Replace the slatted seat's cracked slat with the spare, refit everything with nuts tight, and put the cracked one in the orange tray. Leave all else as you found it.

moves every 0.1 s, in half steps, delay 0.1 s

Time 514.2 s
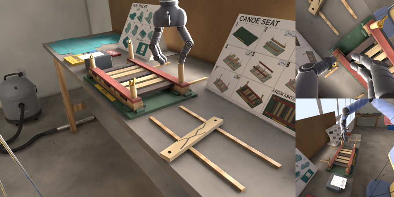C525 R513565469500600500402500519041t500465677i515529678m485528678e490443369

R480496522500468500500t500507499
R493498527500470500500t500506499
R502498527500470500500
R513498521500468500500e508512517
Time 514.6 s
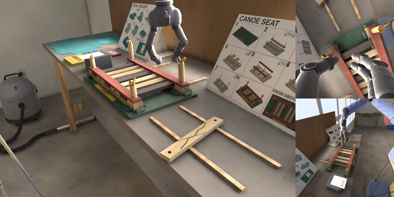C525 R511565473501600500400501497033t500473676i515529678m485528678e490442373

R522498514500468500500e516526509
R528498506500470500500t500498501
R530498496500470500500t500496501
R528498486500470500500t500495501
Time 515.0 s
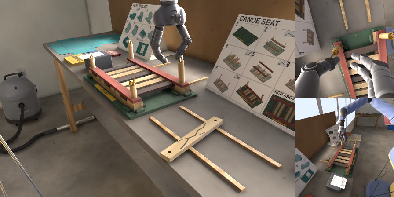C525 R516565475500600500403500478031t500475676i515529678m485528678e492444374

R526498476500470500500t500495501
R518498469500470500500t500495501
R511496464500470500500
R501496461500470500500e502514464
